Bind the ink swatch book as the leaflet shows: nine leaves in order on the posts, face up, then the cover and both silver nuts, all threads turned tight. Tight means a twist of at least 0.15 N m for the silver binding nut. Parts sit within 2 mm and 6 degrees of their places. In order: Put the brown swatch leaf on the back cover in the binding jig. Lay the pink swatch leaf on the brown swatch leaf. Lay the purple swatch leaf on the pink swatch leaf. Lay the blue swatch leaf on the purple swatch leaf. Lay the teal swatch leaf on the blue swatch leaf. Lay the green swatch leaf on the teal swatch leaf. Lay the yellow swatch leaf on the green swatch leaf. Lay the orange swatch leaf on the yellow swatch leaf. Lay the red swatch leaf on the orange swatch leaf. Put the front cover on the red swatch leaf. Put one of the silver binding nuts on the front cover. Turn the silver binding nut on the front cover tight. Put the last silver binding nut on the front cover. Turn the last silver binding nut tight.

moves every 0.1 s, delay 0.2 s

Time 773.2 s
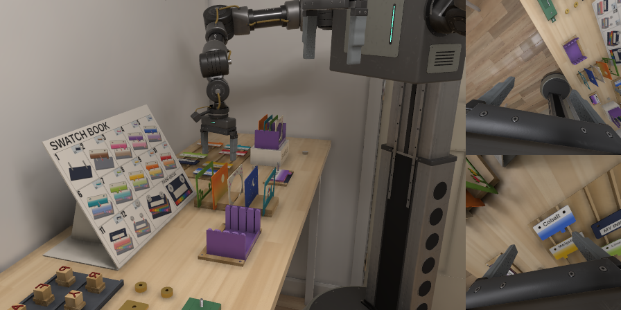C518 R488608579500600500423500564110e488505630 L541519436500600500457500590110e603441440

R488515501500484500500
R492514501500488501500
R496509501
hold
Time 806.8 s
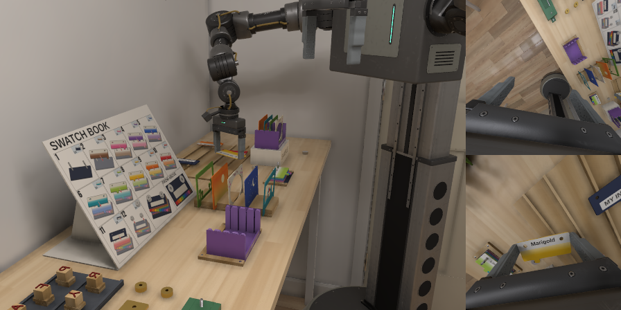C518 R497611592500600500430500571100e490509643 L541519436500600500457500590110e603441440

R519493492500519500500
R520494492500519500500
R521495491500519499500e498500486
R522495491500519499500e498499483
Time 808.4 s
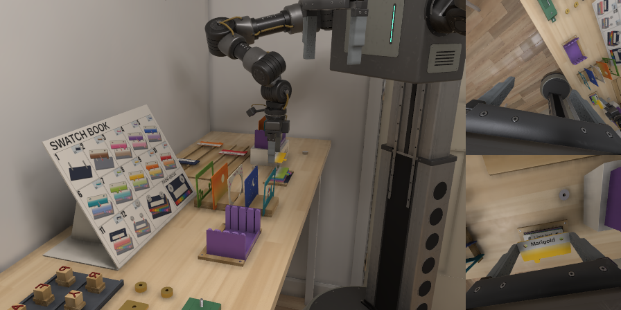C518 R533609579500600500525500597100e491516613 L541520436500600500456500590110e603441440

hold
hold
R500505500
R500511500
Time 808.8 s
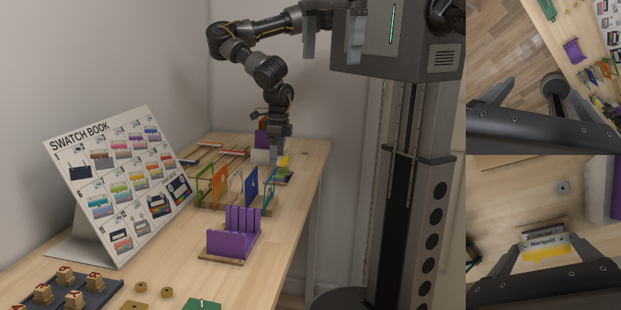C518 R536612578501600500531500595100e491518613 L541519436500600500457500590110e603441440

R500512500
R500509500
R500508500
R500509500
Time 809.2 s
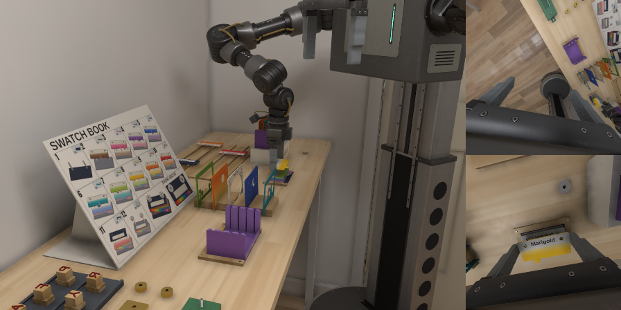C518 R536615578501600500530500595100e492521613 L541520436500600500457500590110e603441440

R500509500500500501500
R500509501
R501507501
R500504500500500500510
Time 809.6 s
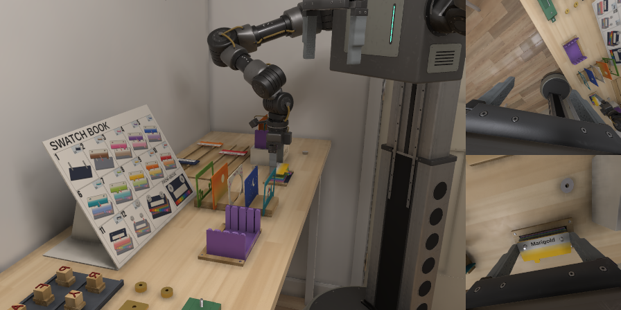C518 R535619578500600500531500595100e493524614 L541519436500600500456500590110e603441440

hold
R500500500
hold
hold
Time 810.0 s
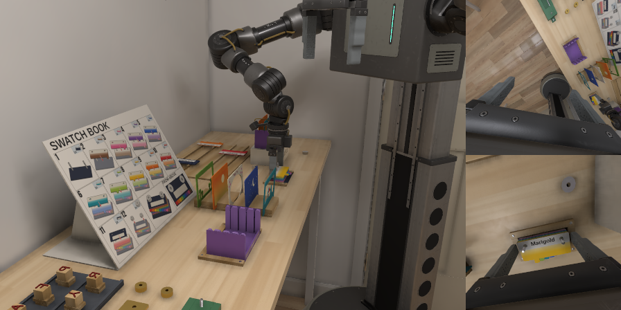C518 R536621578500600500530500595110e493526614 L541519436500600500457500590110e603441440

hold
R494490504500499500500
R487480508500496500500
R479476514500491500500
R474479518500485500500
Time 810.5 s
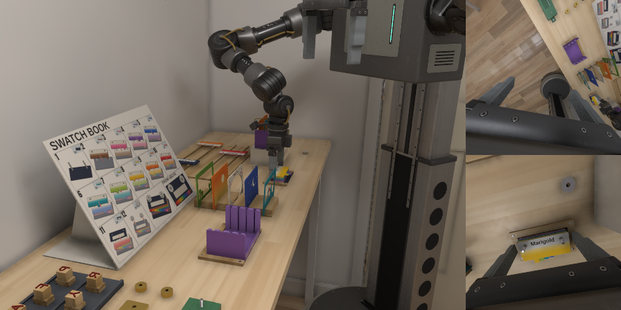C518 R535620578500600500530500595110e493525615 L541520436500600500457500590110e603441440

R470481522500482500500e494473537
R469484525500481500500e496473541
R469486527500481500500e500478544
R469488529500480500500e504482545
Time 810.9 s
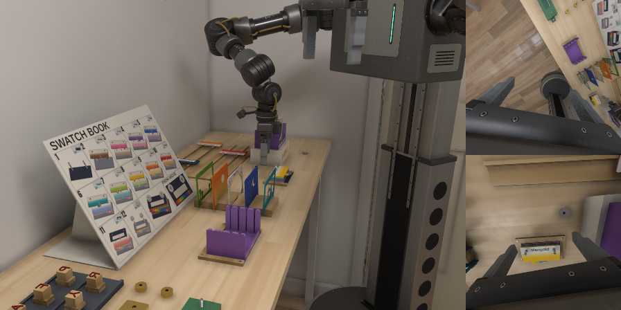C518 R525611585500600500512500599110e490514627 L541520436500600500457500590110e603441440

R470490530500480500500
R470491532500481500500
R471493534500481500500
R471494536500480500500
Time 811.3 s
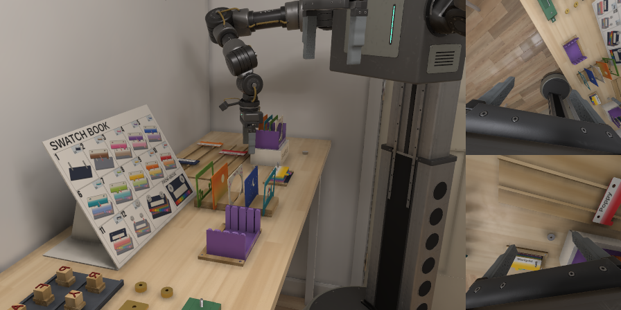C518 R512605596500600500484500599110e490506645 L541519436500600500456500590110e603441440

R473497537500480500500
R473498538500480500500e515489535
R475500540500480500500
R476501542500481500500
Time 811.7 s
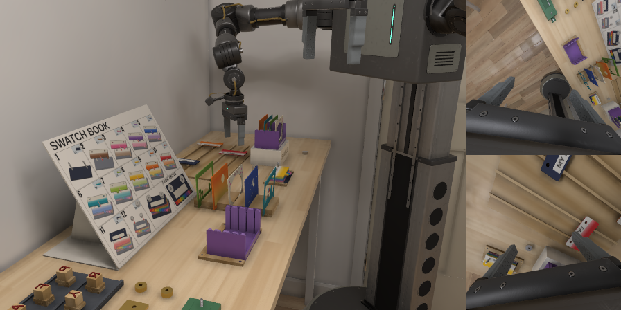C518 R499603610500600500458500591110e495502662 L541519436500600500457500590110e603441440

R478504544500481500500
R479506545501480501500
R481508546500480501500
R482510547500481500500
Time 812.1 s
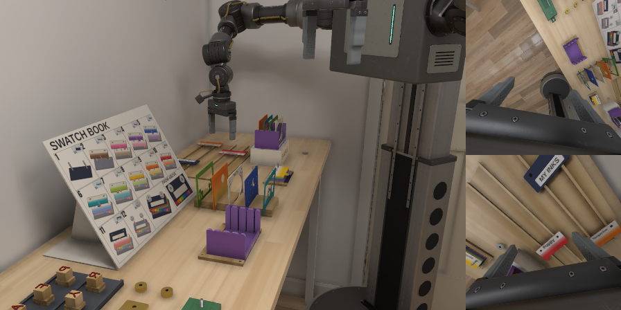C518 R489604627501600500435501576110e502500676 L541520436500600500457500590110e603441440

R484512548500481500500
R486514547500481500500
R488517545500482500500e514508514
R490518541500483501500e511512511
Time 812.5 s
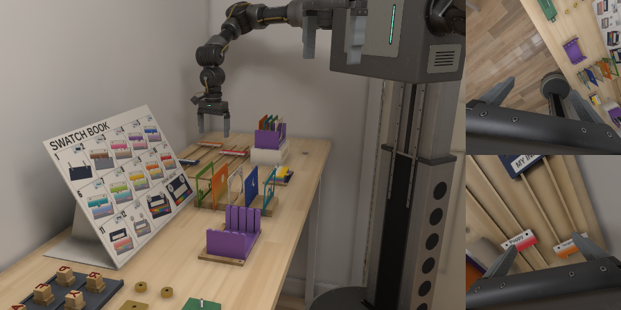C518 R482607643501600500419501558110e509500685 L541519436500600500457500590110e603441440

R493517530500488501500e508511507
R496513519501493501500
R498507507
hold
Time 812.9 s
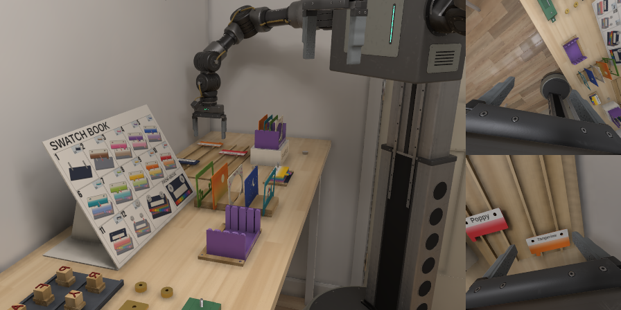C518 R476615662500600500407500536110e513504690 L541520436500600500457500590110e603442440

R501500499500500500500
hold
hold
R500507500
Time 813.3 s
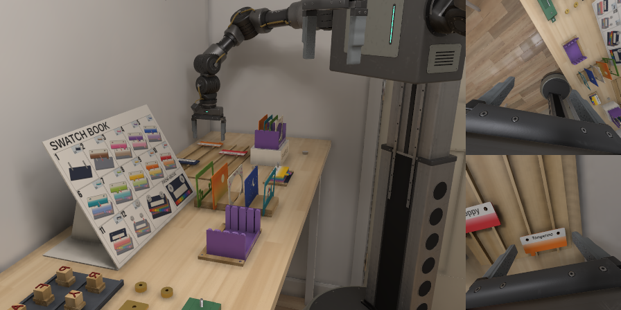C518 R476617664500600500406500533110e513505690 L541519436500600500456500590110e603441440

R501514500
R501516499
R500512500
R500507500
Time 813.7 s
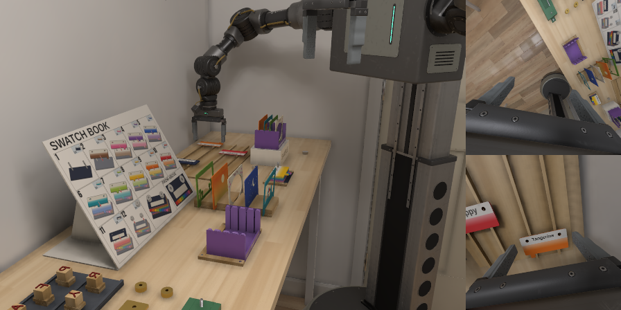C518 R476619664500600500406500533110e513507689 L541519436500600500457500590110e603441440

R500504500
R500501500
hold
R500499500500500500497
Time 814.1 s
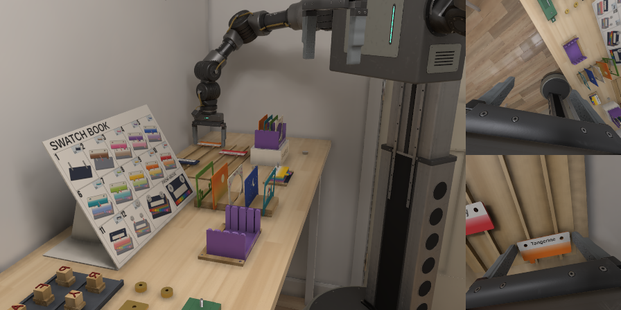C518 R476623664500600500406500533110e512509687 L541519436500600500457500590110e603441440

hold
hold
R500500500500500500497
hold
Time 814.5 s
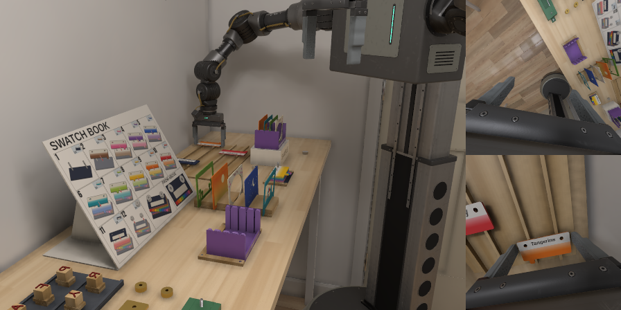C518 R476623664500600500406500533107e512509687 L541519436500600500457500590110e603441440

R500500500500500500497
hold
R500500500500500500497
hold
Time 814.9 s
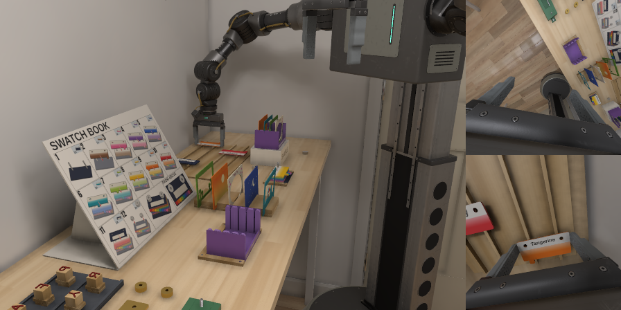C518 R476623664500600500406500533100e512509687 L541519436500600500457500590110e603441440

R501500500500500500497
hold
hold
R500500500500500500497
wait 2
R500490493500501500500
R501481485500503500500
R502476474500509500500
R504479467500515500500
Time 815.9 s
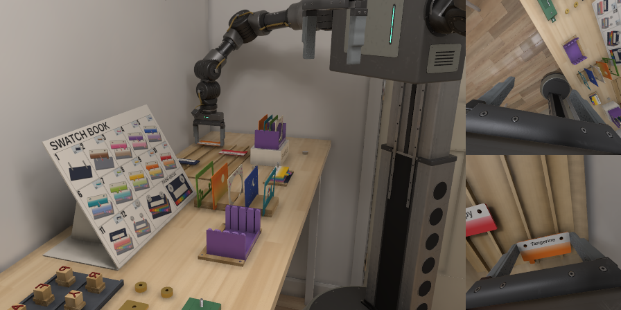C518 R476621662500600500406500534100e512508688 L541519436500600500457500590110e603441440

R505481461500519500500
R506484459500519500500
R508487459500519499500
R510488459500520499500e485496482
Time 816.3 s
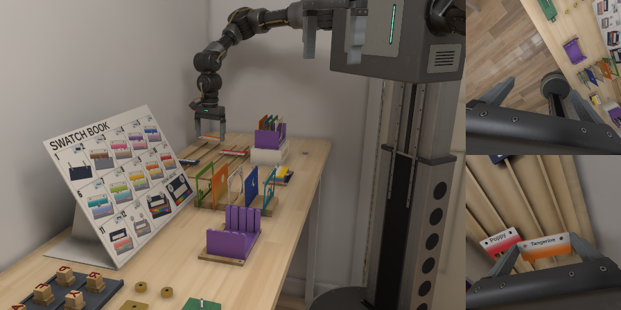C518 R478612649500600500415500553100e510505686 L541519436500600500456500590110e603441440

R513489458500520500500
R514489457500519500500
R517491458500519500500
R518492458500520500500
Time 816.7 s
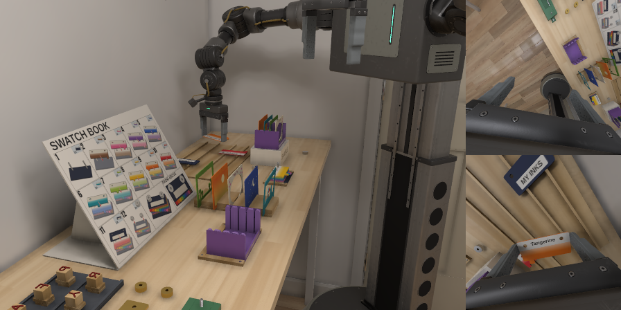C518 R483607632500600500433500574100e505504679 L541519436500600500457500590110e603441440

R522494459500520500500
R524495459500520499500
R526496460500519499500
R529497459500520500500e484504463
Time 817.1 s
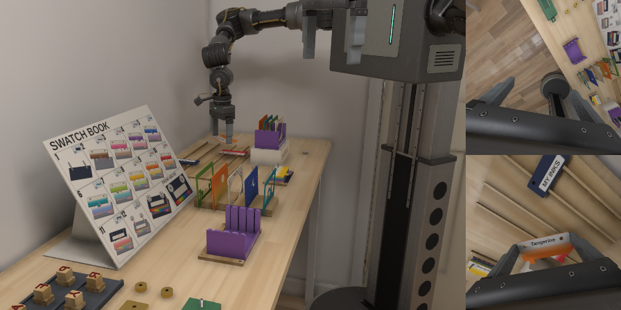C518 R492604615500600500456500590100e499506669 L541519436500600500456500590110e603441440

R532499461500520500500e485504461
R534500463500520500500
R537502465500519500500
R539504466500519500500e489505449
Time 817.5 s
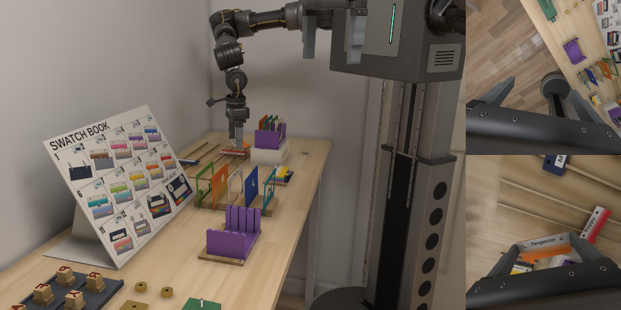C518 R504603599500600500482500598100e493508655 L541519436500600500457500590110e603441440

R541507468500520499500e492506445
R541508471500519500500e496511446
R541511475500518499500e501515448
R538513479500516500500e502510448
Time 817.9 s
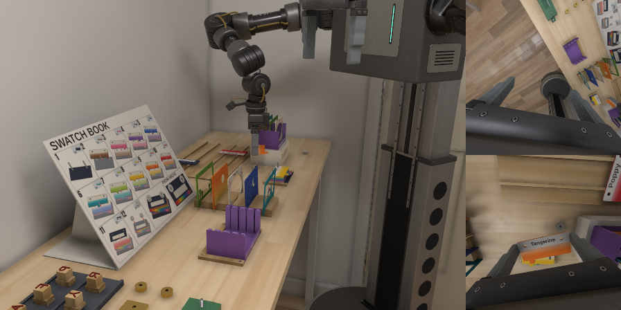C518 R518605587500600500506500600100e489511634 L541519436500600500457500590110e603441440

R528513485500512500500e504509460
R518510491500507500500e504509476
R509507497
hold
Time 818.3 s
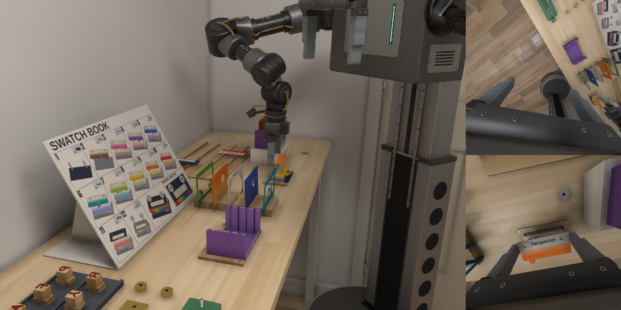C518 R534611578500600500529500596100e491516614 L541519436500600500457500590110e603441440

hold
hold
hold
R500505499
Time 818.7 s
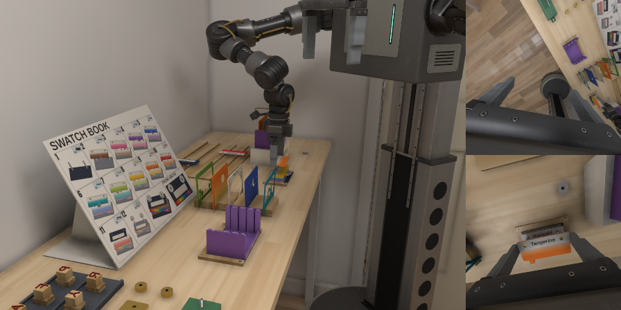C518 R536612578500600500530500595100e491518611 L541519436500600500457500590110e603441440

R500510500500501500500
R500512501
R500510501
R500508500
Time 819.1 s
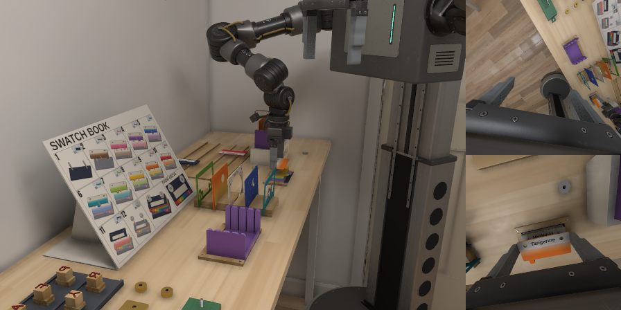C518 R536614578500600500531500595100e492520612 L541520436500600500457500590110e603441440

R500508500
R500508500
R500507500
R500505500
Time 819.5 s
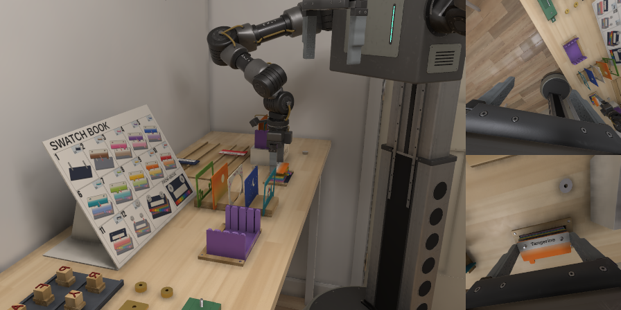C518 R536618578500600500531500595100e493523613 L541519436500600500457500590110e603441440

R501503500500500500510
hold
hold
hold
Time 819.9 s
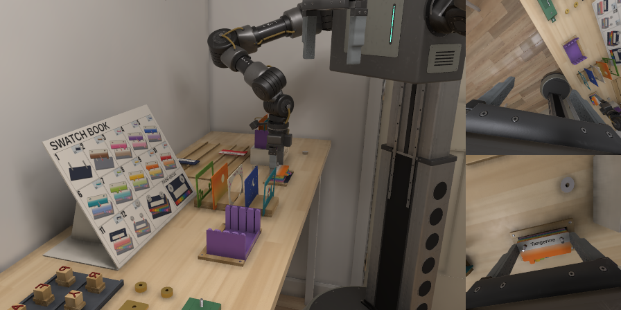C518 R536620578500600500531500595100e493524613 L541519436500600500457500590110e603441440

hold
hold
R496490503500499500500
R491481507500496500500
R487479511500490500500
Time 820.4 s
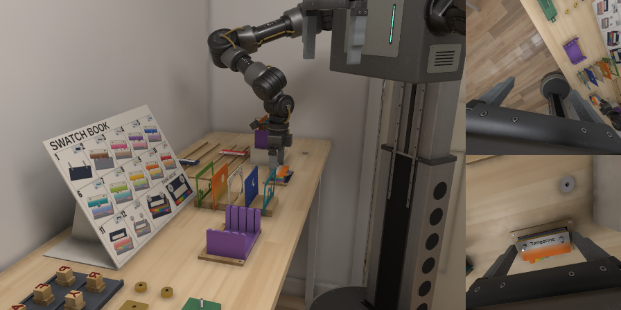C518 R536620578500600500531500595110e493525613 L541520436500600500457500590110e603441440

R486484513500485500500
R484488514500482500500
R483490516500481500500
R482491517500481500500e497484527
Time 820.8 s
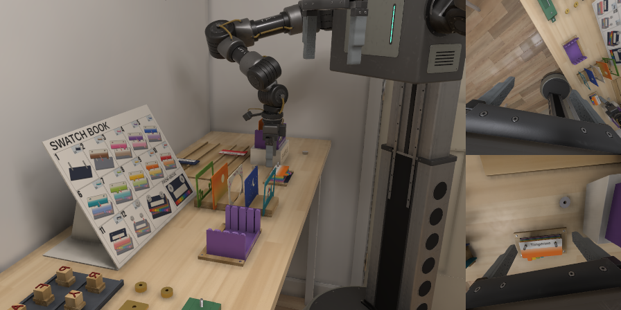C518 R531613581500600500519500598110e491518619 L541520436500600500457500590110e603441440

R482492517500481500500
R481493517500481500500
R481494518500481500500
R480494519500480500500
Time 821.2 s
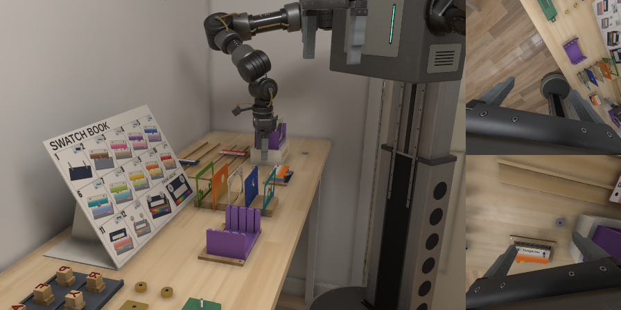C518 R523609589500600500488500599110e489511630 L541519436500600500457500590110e603441440

R480495520500480500500
R480495521500481500500
R479496522500481500500
R479497524500481500500
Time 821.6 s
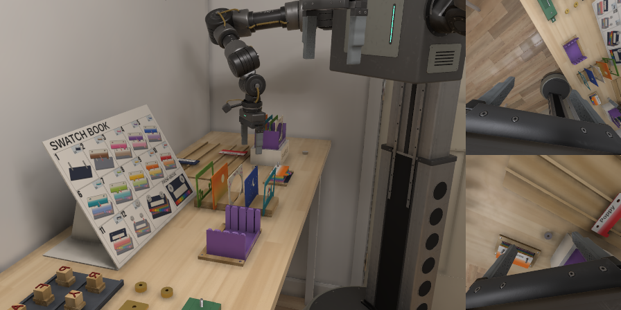C518 R514606596500600500461500592110e490508642 L541519436500600500457500590110e603441440

R480498525500480500500e508489530
R480498527500481500500
R480499528500481500500
R481501531500481500500
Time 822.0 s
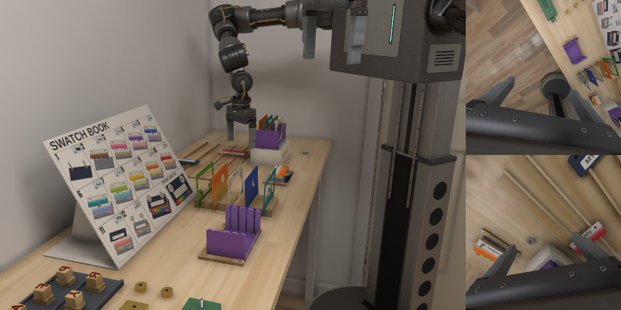C518 R506605606500600500438500578110e493504655 L541519436500600500457500590110e603441440

R483503533500480500500
R487507536500480500500
R493510537500481500500
R501516536500482500500
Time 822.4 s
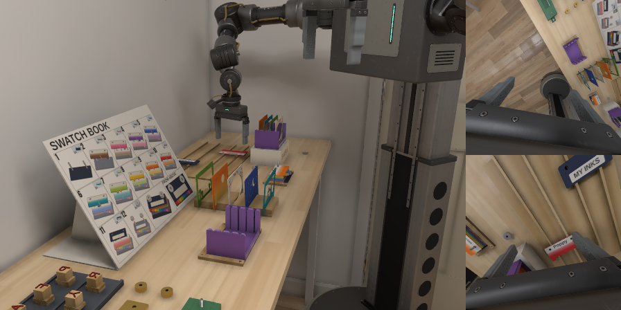C518 R498606619500600500419500558110e498502667 L541520436500600500457500590110e603441440

R507520532500484500500e519513526
R509521522500488500500
R507518511500493501500
R503510503500497501500
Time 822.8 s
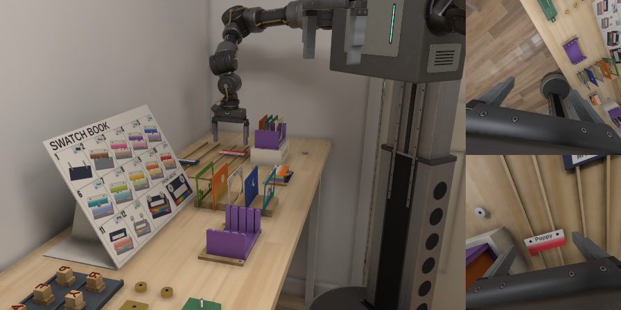C518 R498613633501600500407501538110e505504679 L541519436500600500457500590110e603441440

R501504500500499500500
hold
hold
hold
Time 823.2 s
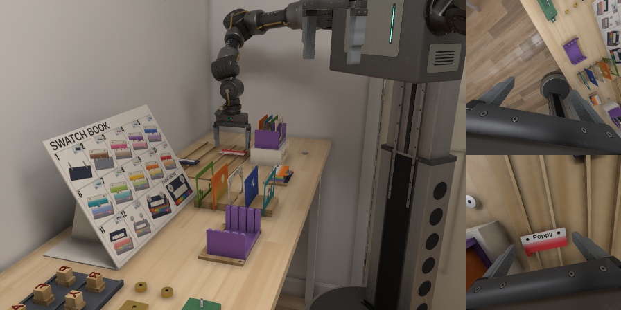C518 R499617634500600500406500533110e506507681 L541520436500600500456500590110e603441440

R500506500
R500513500
R500516499
R501513500
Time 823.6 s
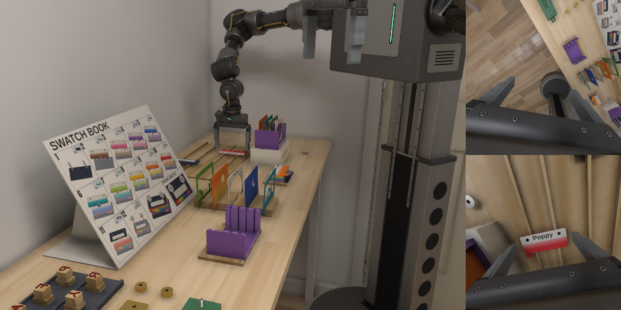C518 R499618634500600500406500533110e506508681 L541519436500600500457500590110e603441440

R500508500
hold
hold
R500500500
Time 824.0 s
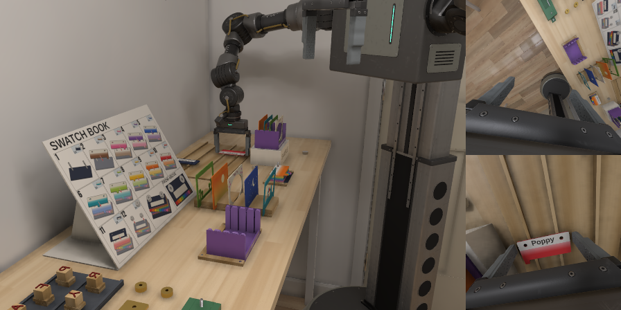C518 R499623634500600500406500533110e506511679 L541520436500600500457500590110e603441440

R500500500500500500497
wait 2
R500500500500500500497
R500500500500500500497
R500500500500500500497
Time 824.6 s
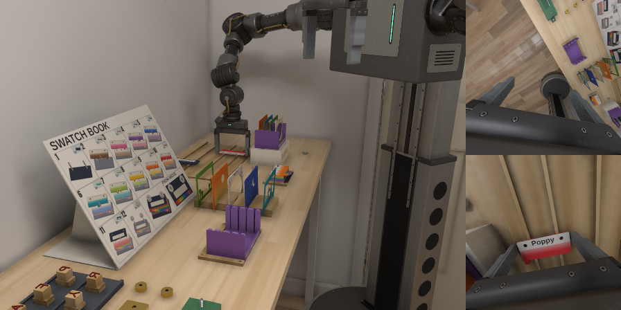C518 R499623634500600500406500533107e506511679 L541519436500600500457500590110e603441440

R500500500500500500497
R500500500500500500497
R500500500500500500497
hold
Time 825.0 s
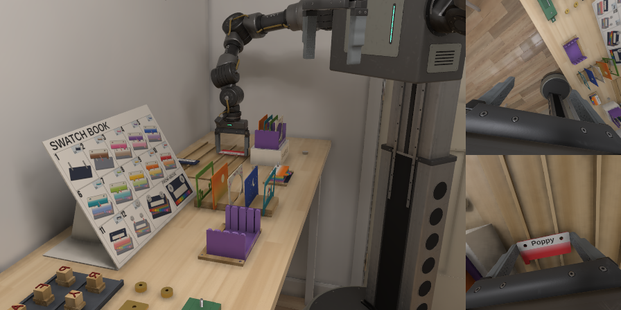C518 R499623634500600500406500533101e506511679 L541519436500600500457500590110e603441440

R500500500500500500497
hold
R500500500500500500497
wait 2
R495491495500501500497
R488481490500502500500
R483475479500508500500
R483475470500514500500
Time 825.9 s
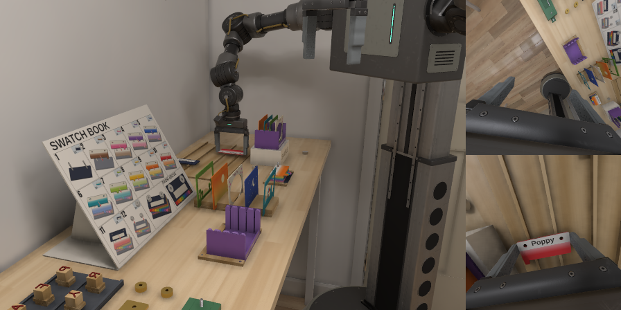C518 R498621633500600500406500534100e505511679 L541519436500600500457500590110e603441440

R489477464500518500500
R498480461500519500500e482492470
R507483462500519500500
R514486464500518500500
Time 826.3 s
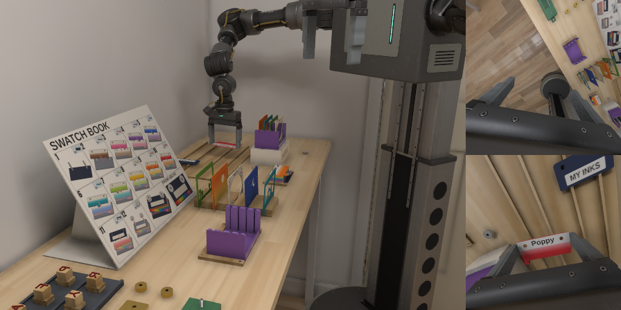C518 R493612623500600500413500549100e501507672 L541519436500600500456500590110e603441440

R519489467500519500500
R522491469500519500500
R523493472500519500500
R524494473500519500500
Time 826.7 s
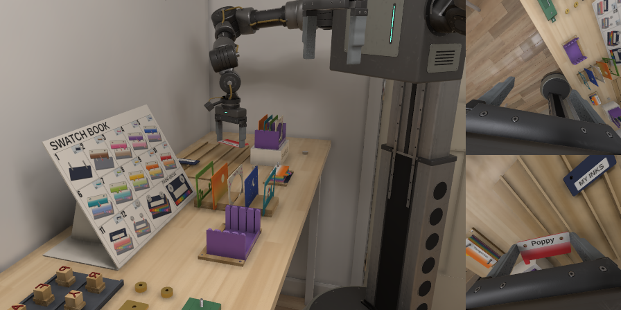C518 R499606606500600500431500573100e495505660 L541519436500600500457500590110e603441440

R524495475500519500500
R525495476500519499500e492501467
R525496479500519499500
R525497480500519500500
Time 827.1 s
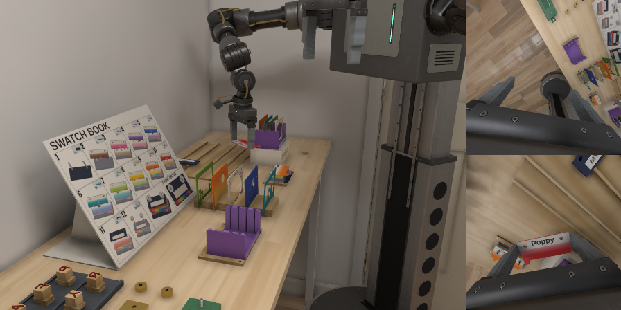C518 R509603596500600500453500588100e491507649 L541520436500600500457500590110e603441440

R525499481500519500500
R525500481500519500500
R525501482500519500500
R525502483500519499500e499501463
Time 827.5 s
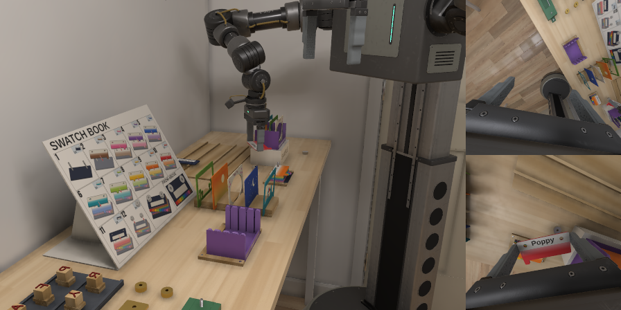C518 R518602589500600500475500597100e489508636 L541519436500600500456500590110e603441440

R524504484500519499500e500496460
R522507485500519500500
R520512488501519500500
R516516491500518500500
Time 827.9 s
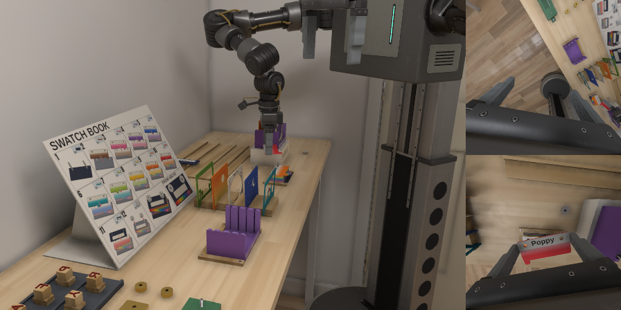C518 R530604581500600500505500600100e489509621 L541519436500600500457500590110e603441440

R510518494500515500500
R506516497500510500500
R502510500500505500500
hold
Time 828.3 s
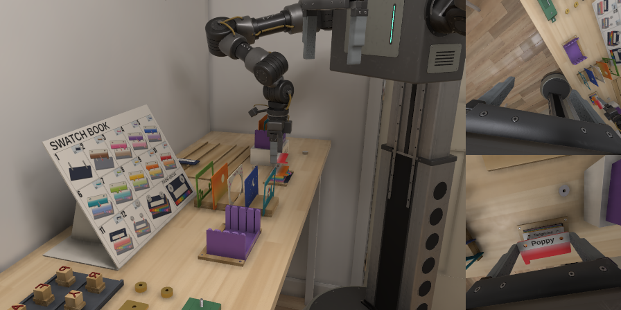C518 R535610578500600500528500596100e491515612 L541520436500600500457500590110e603441440

hold
hold
R500505499
R500511500
R500512500
